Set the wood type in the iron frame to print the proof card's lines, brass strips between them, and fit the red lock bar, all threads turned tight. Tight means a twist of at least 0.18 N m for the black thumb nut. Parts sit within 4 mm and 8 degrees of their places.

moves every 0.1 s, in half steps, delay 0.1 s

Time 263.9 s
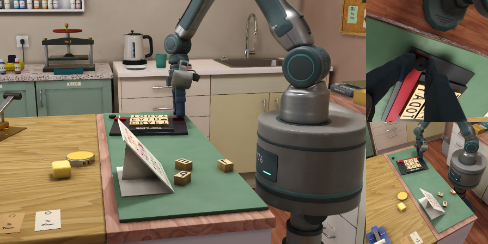C514 R496601658500598479500479402024e548464640

R486496501498622501500
R488496504500622500500
R489496506500618500500
R492496506498604501500
R495496506498588501500
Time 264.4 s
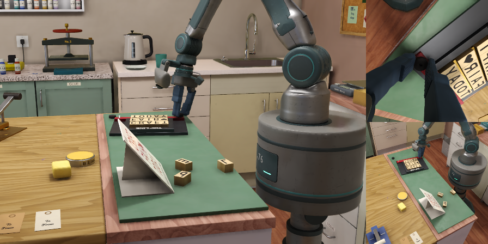C514 R493601660482598490415479451024e552460637

R496496505498566501500
R497496502498548501500
R497496502498538501500
R497496502498536501500
R497496502498536501500
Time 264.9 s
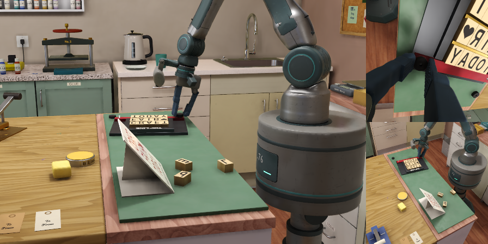C514 R493601662479598498402479494024e553459635

R497496502498538501500
R497496502501538502500
R498496504501536502500
R498496504498536501500
R498496504498536501500
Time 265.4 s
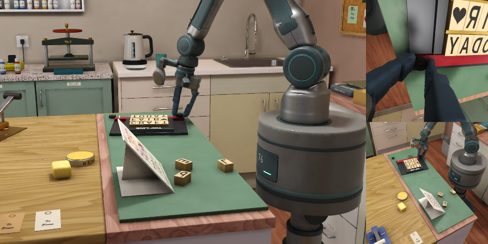C514 R493601663480598505406480526024e553459634

R500496503501536502500
R500496503501538502500
R500496503500538503500
R500496503500536503500
R500496503500536503500
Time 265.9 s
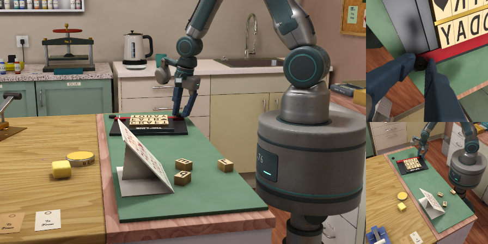C514 R493601664483598511419479555024e552459632

R501496504498536501500
R501496504498536501500
R501496504501536502500
R501496504501538502500
R502496503501538502500
